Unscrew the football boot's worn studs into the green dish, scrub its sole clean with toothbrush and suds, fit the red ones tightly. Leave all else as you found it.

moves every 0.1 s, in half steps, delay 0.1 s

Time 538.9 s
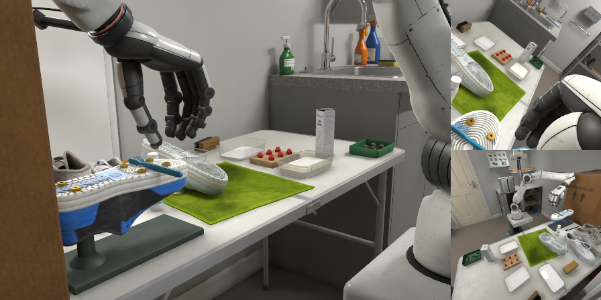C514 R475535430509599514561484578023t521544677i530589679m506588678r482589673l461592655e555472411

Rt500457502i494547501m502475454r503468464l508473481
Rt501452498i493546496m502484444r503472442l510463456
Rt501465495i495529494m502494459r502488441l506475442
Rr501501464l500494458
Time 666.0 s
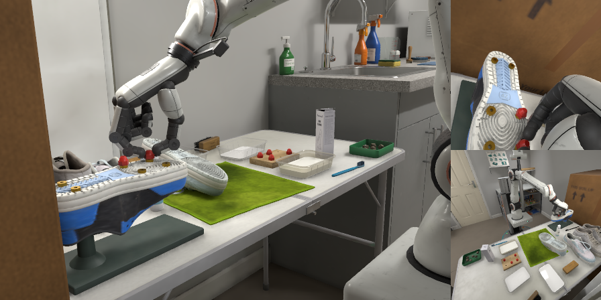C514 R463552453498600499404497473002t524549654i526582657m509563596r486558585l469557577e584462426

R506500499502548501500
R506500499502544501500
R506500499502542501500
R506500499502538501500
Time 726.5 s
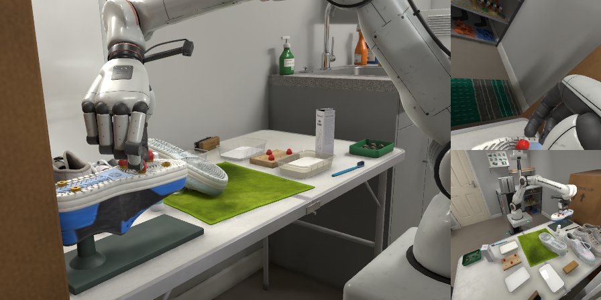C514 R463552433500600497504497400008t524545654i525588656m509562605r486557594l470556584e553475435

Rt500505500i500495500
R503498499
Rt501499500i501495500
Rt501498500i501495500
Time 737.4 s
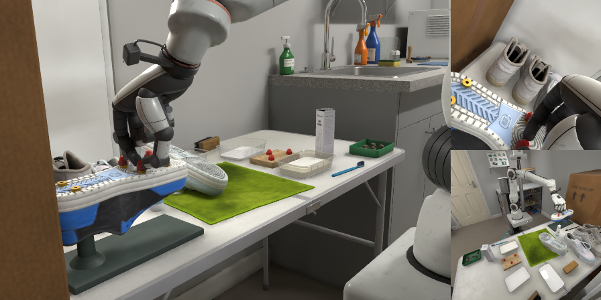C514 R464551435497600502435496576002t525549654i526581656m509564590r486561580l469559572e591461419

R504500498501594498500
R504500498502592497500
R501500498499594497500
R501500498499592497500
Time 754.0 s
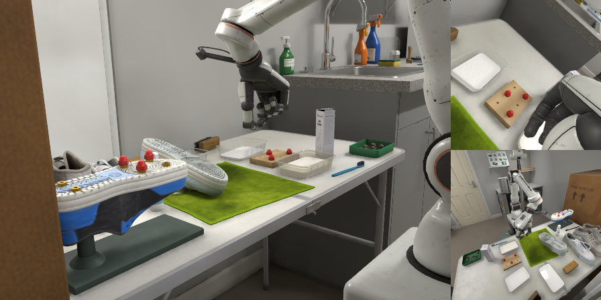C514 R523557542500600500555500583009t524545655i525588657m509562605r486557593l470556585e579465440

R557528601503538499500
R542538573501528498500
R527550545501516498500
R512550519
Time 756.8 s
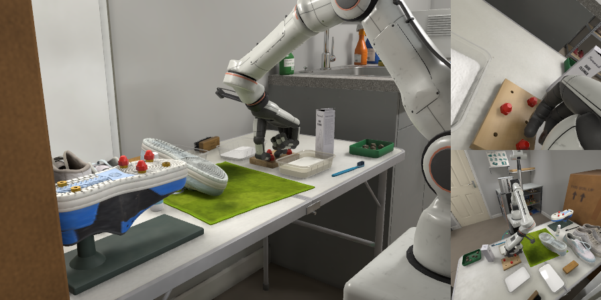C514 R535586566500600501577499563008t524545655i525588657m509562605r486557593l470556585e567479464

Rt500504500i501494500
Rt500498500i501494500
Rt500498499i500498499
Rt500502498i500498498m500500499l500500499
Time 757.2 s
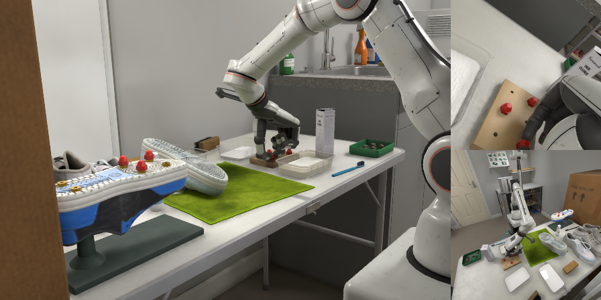C514 R535586566500600501577499563002t524547655i526580658m509562605r486557593l470556585e567479464

Rt500505498i500498498m500500496r500501497l500500497
Rm500499495r500500496l500500496
R501496498i501496499m500500495r500500496l501501496
R501494498t501505498i501495498m500500495r500500496l501501496
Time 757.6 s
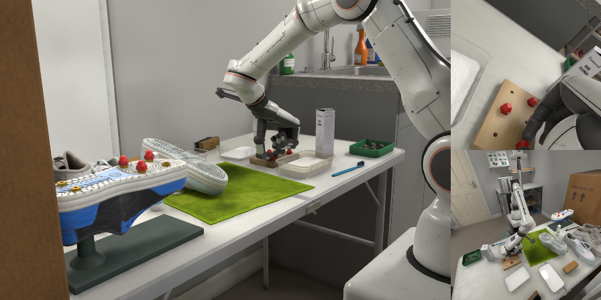C514 R535586566500600501577499563001t524548654i526581656m509561601r486557590l470556581e567479464

R501490498t501506498i501494497m500500496r499500496l501501497
R500486500t501507498i501493497m500500496r499501496l500501497
R500478500m500500496r500501496l500501497
R501472498m500500496r500501496l500501497
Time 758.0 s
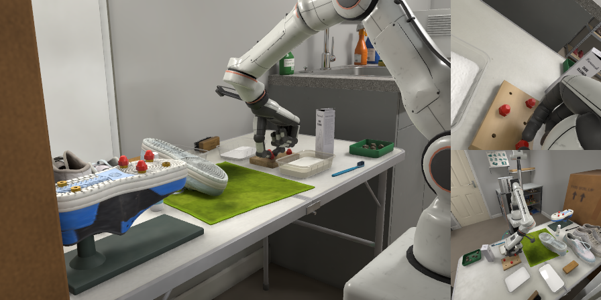C514 R535584566500600501577499563001t524548655i526580657m509561596r486557586l470557577e568479463

R501468498m500501496r500501496l500501497
R500468500
R501478498m500502498r499502498l500501498
hold
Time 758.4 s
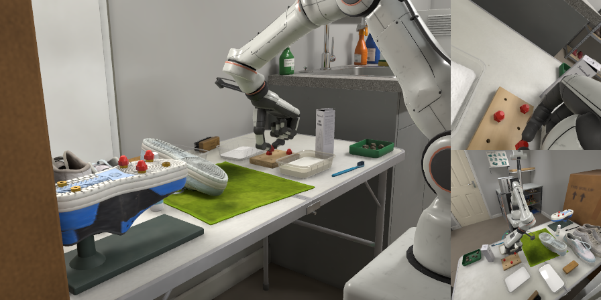C514 R535577566500600501577499563002t524548655i526580657m509563591r486558581l469559573e569477461

hold
Rm500500499r500502499
R502494501
R501470498
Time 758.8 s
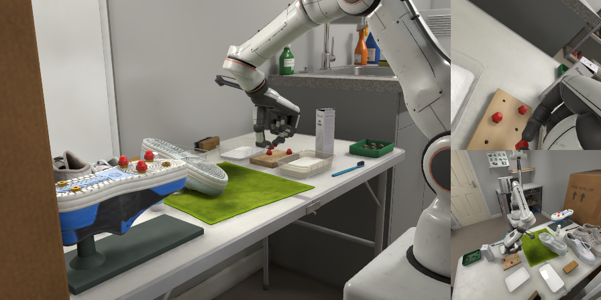C514 R535577566500600501577499563002t524548655i526580657m509564589r486561580l469559572e569477461

R498446492500498500500
R484436462500488500500
R466442430500478500500
R455450406500470500500
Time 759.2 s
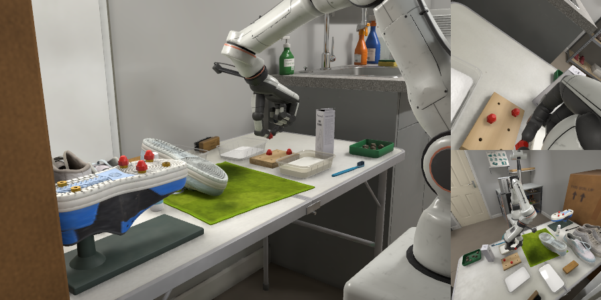C514 R532566560500600501573499568002t524548655i526580657m509564589r486561579l469559572e571474457

R452460400500468500500
R451464397498468499500
R450464399497466501500
R451464397497466501500
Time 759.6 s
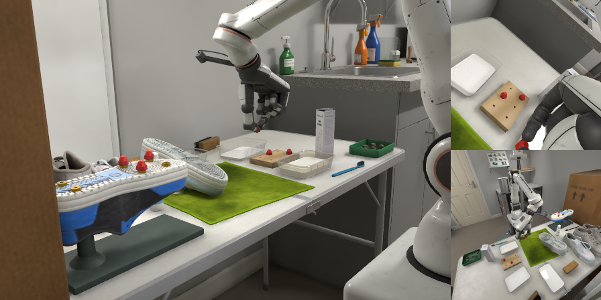C514 R521558539501600502555498584002t524548655i526580657m509564589r486561579l469559572e578466441

R450466394497466501500
R449470396497466501500
R449472396497468501500
R450476394497466501500
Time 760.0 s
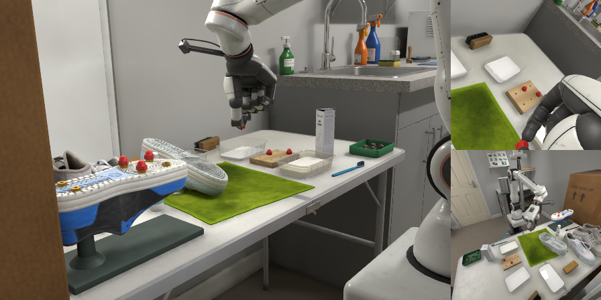C514 R510551516501600502532498595002t524548655i526580657m509564589r486561579l469559572e586462428

R448478393496466502500
R447482392496466502500
R447486395497466501500
R447490392497466501500
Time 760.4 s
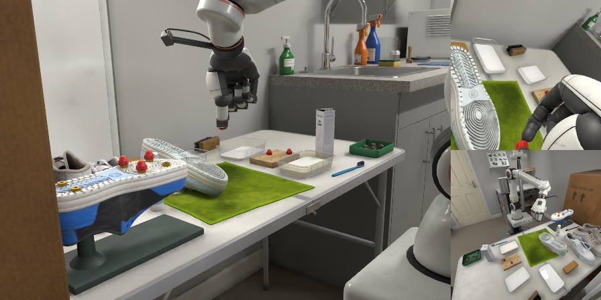C514 R498546493500600502507498600002t524548655i526580657m509564589r486561579l469559572e594460421

R448492393496466500500
R448494393496466500500
R447496392496466502500
R447498392496466502500
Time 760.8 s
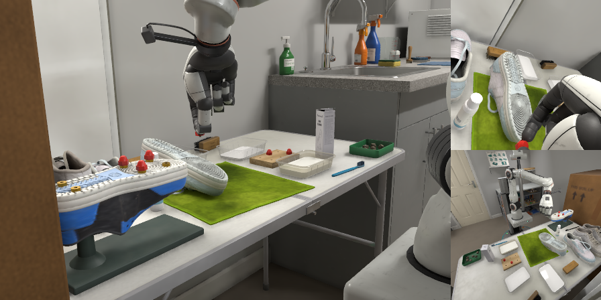C514 R486545470501600502482498598002t524548655i526580657m509564589r486561579l469559572e597460420

R448498393497466501500
R452498402496470500500
R461498419494474501500
R477498453496484502500
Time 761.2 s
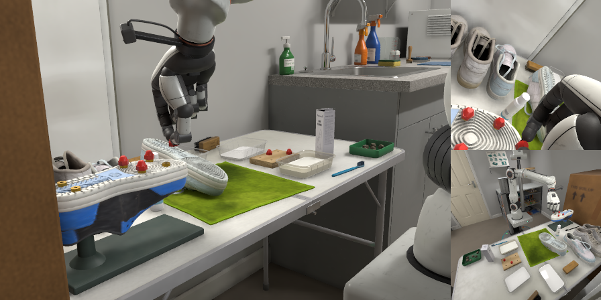C514 R475544446501600502457499590002t524548655i526580657m509564589r486561579l469559572e594460419

hold
R500500500
hold
R500502500
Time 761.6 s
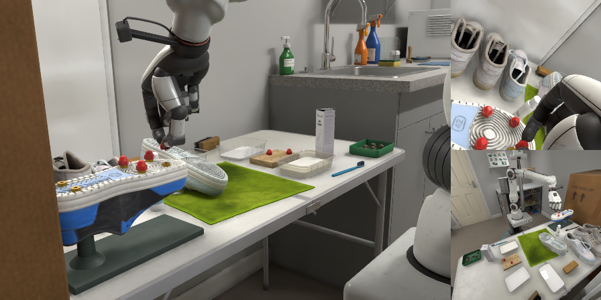C514 R474544444500600501455499589002t524548655i526580657m509564589r486561579l469559572e594460419

R499516502
R499528502
R499528502
R500516500499504502500
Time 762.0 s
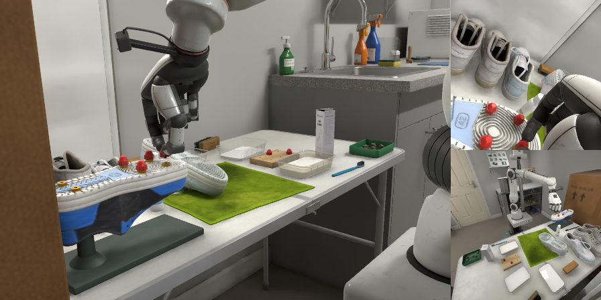C514 R473549444500600501455499589002t524548655i526580657m509564589r486561579l469559572e593460419

R502506501499526502500
R504502500500550500500
R503500499500568500500
R501500498501578498500
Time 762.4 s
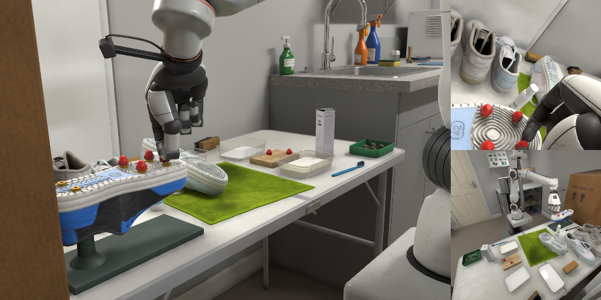C514 R473550444499600500486500599002t524548655i526580657m509564589r486561579l469559572e584462418

R501500498501576498500
R501500498501564498500
R503496499499538497500
R502494501
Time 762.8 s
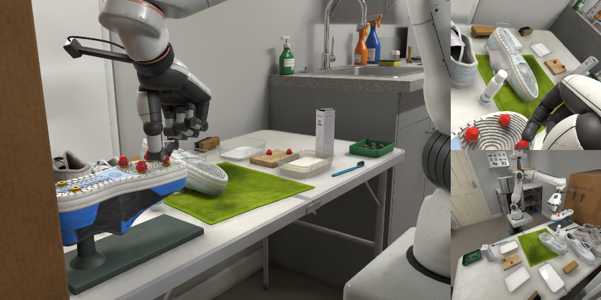C514 R473550444499600501529499596002t524548655i526580657m509564589r486561579l469559572e571465417

R502494501
R502494501
hold
hold
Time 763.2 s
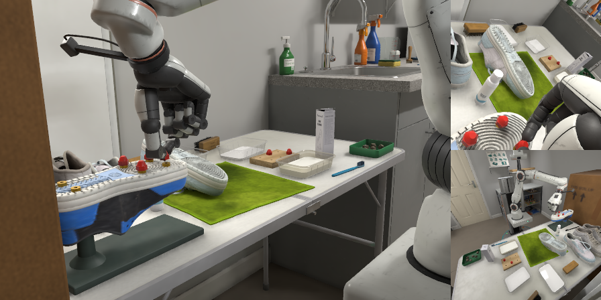C514 R473549444500600501531499595002t524548655i526580657m509564589r486561579l469559572e569466417

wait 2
R503496499
R503494499
R502492501
hold
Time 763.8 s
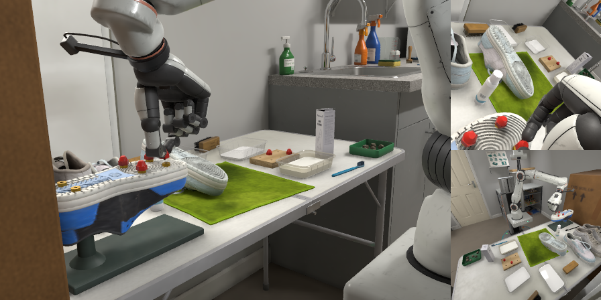C514 R473548444500600501531499595002t524548655i526580657m509564589r486561579l469559572e569465417

hold
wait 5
R503494502500474500500
R502488504500446500500
R503482502499428502500
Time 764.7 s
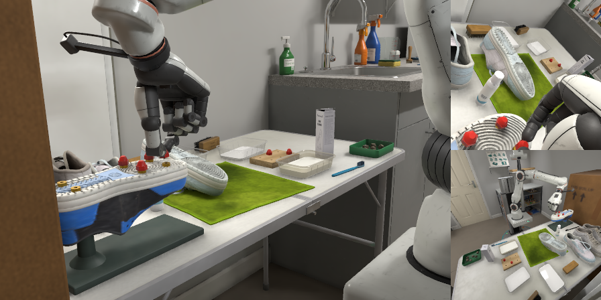C514 R473548444501600501524499597002t524548655i526580657m509564589r486561579l469559572e571465417

R502484501499422502500
R503484502499426502500
R503486502501440503500
R503490502501464503500
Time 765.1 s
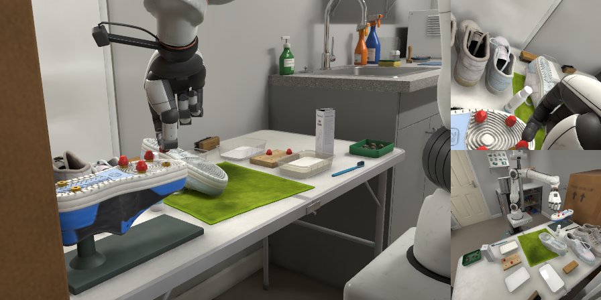C514 R473545444501600500470500595002t524548655i526580657m509564589r486561579l469559572e589461419

hold
hold
R502498501499500502500
hold
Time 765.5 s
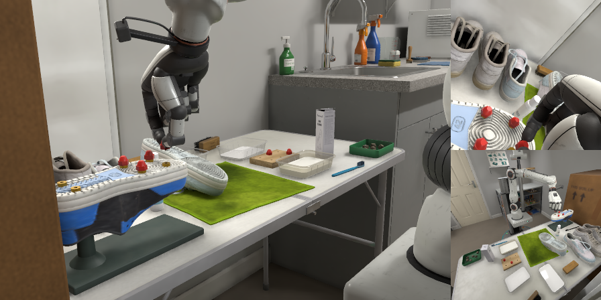C514 R473544444500600501455499590002t524548655i526580657m509564589r486561579l469559572e594460419

R502498501
R502500501
R500514500
R500530500
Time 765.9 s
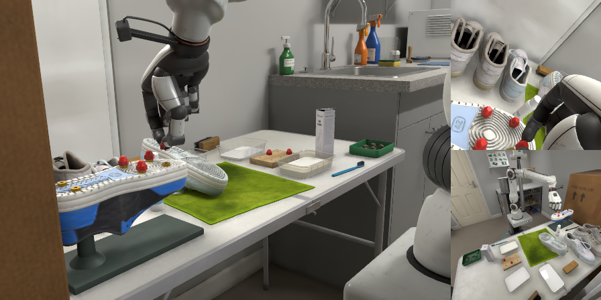C514 R473545444500600501455499589002t524548655i526580657m509564589r486561579l469559572e594460419

R500528500
R502516501500502500500
R503506499502514501500
R503502499502528501500
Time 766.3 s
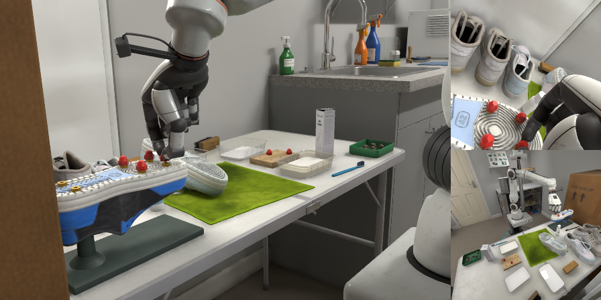C514 R473550444500600501457499590002t524548655i526580657m509564589r486561579l469559572e592460419

R503498499500536500500
R502500501500536500500
R501500503500534500500
R500500500498532499500
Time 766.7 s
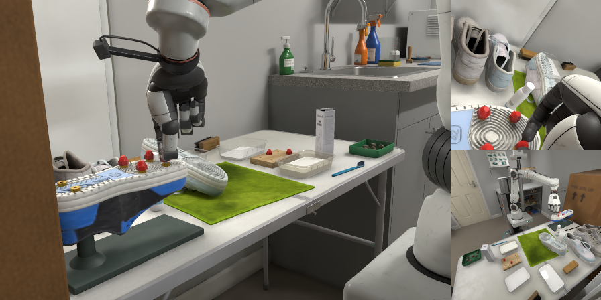C514 R473550444499600501482499598002t524549655i526581658m509564589r486561579l469559572e586461418

R499498497500530500500
R499498497500530500500
R501498498500530500500
R503498499500532500500
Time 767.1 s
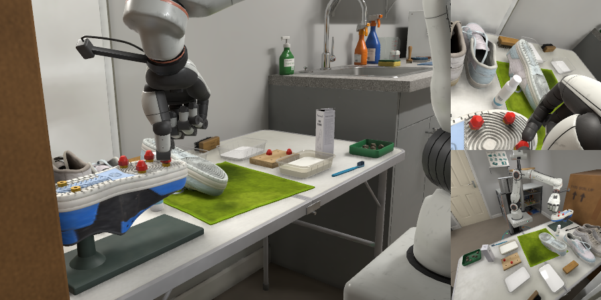C514 R473550444499600501508499600002t524549655i526581658m509564589r486561579l469559572e577463417

R503498499498536499500
R501498498498536499500
R500496500501524498500
R500492500
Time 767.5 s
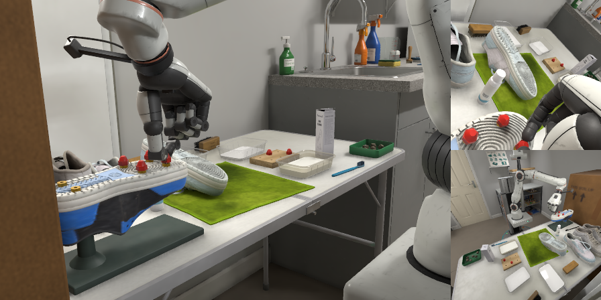C514 R474550444500600501531499595002t524549655i526581658m509564589r486561579l469559572e569465417

hold
R500490500
hold
Rt501507497i501492496
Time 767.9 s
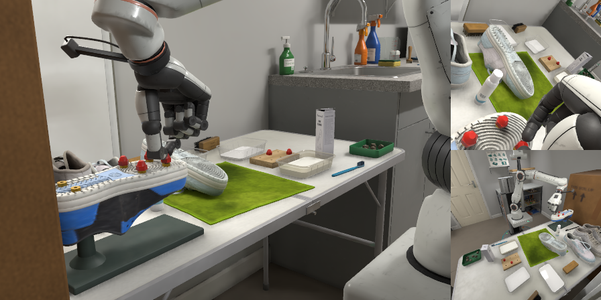C514 R473549444500600501531499595000t525551654i526579657m509564589r486561579l469559572e569465417

hold
Rt500503499i500496498
Rt500502499i500497499
Rt500501500i500499500
R503498499500494500500t500499500i500501500
R502494501504466500500t500498500
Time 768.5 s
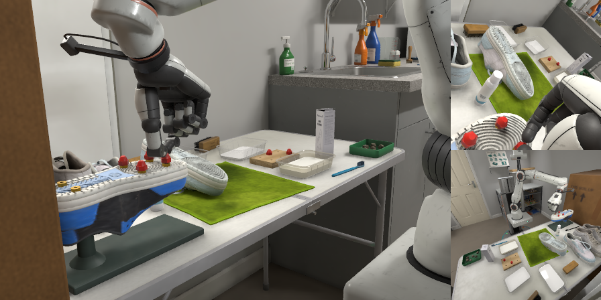C514 R473549444500600501531499595000t524552654i526579657m509564589r486561579l469559572e569465417

R503494502510434499500t500497500i500502500
R506498501514416499500t500494500i499508500m500499505r500499502l500499502
R506504499517410503500i499508500m500499508r500497509l501497507
R503504499510412506500t500497500m500500508r500498506l501498505
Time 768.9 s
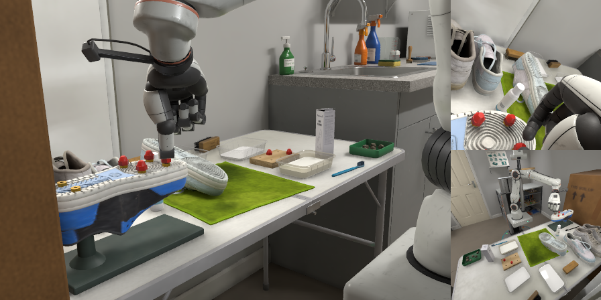C514 R473549444499600509481491598005t524547654i525584657m509563592r486560581l469558574e582462417

R503500502502416504500m500500509r500496506l502497505
R503498502499422502500m500499507r500498505l501498504
R503498502498428503500m500499505r500498504
R503498502498438503500m499500503r500500503l500500503
